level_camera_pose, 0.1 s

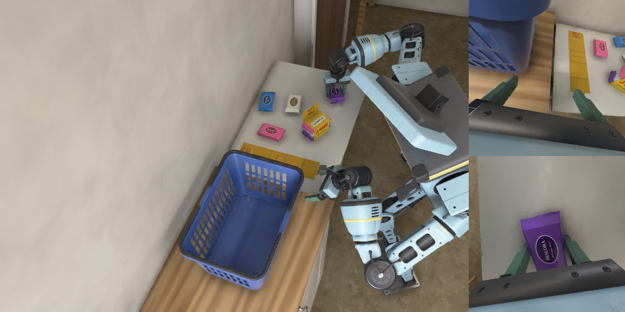R 292 1551 1432, -1 100 -1, -100 -1 -9, 64. L 132 1398 846, -59 73 33, 48 0 88, 110. Base. Camera 1566, -9 81 58, 99 12 0
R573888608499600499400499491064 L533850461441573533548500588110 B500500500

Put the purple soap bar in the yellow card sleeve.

R573885608499600499400499491053
